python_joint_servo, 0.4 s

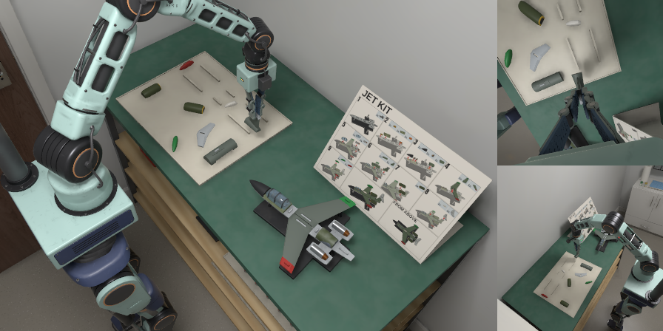R joints -18 41 -24 93 21 50 79, 568 9 151, 0 0 -100, 100 -6 0, 10. Torso joints 455. Base. Camera -74 -754 1203, 38 47 -80, 78 -62 0
arm.servo_j([-0.315, 0.722, -0.425, 1.617, 0.366, 0.880, 1.384])
arm.gripper.move(0.010)
torso.move(0.455)
base.move(0.000, 0.000, 0.000)

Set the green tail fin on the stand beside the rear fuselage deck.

arm.servo_j([-0.097, 0.688, -0.424, 1.642, 0.343, 0.888, 1.114])
arm.gripper.move(0.008)
